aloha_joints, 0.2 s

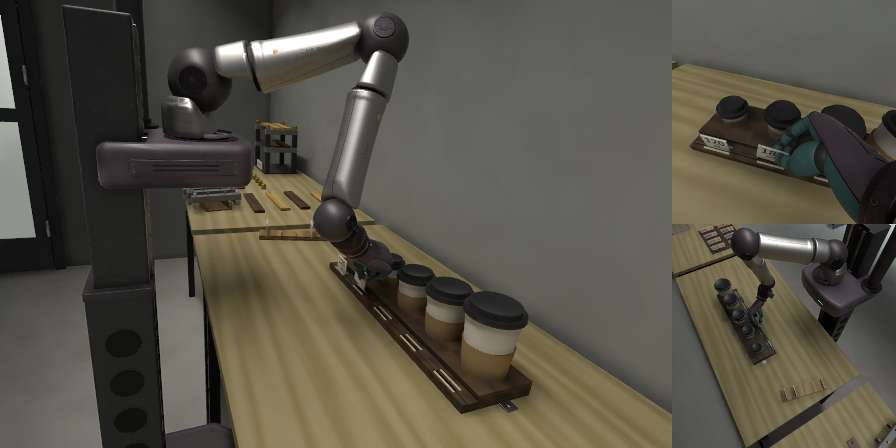R joints 19 74 -25 117 -59 -73 48, 396 -108 64, 8 49 -87, 100 -9 4, 0, tips 15 41 124, 24 53 125, 7 54 125, -11 43 56, -22 41 51. Torso joints 877. Base. Camera -17 -851 448, 39 87 -30, 92 -39 7
[0.338, 1.292, -0.435, 2.037, -1.028, -1.271, 0.844, 0.00, 0.015, 0.041, 0.124, 0.024, 0.053, 0.125, 0.007, 0.054, 0.125, -0.011, 0.043, 0.056, -0.022, 0.041, 0.051, 0.877, 0.000, 0.000, 0.000]

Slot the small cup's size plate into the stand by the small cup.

[0.335, 1.294, -0.431, 2.033, -1.020, -1.266, 0.844, 0.00, 0.017, 0.059, 0.117, 0.021, 0.044, 0.122, 0.006, 0.047, 0.121, -0.011, 0.044, 0.056, -0.021, 0.041, 0.052, 0.877, 0.000, 0.000, 0.000]
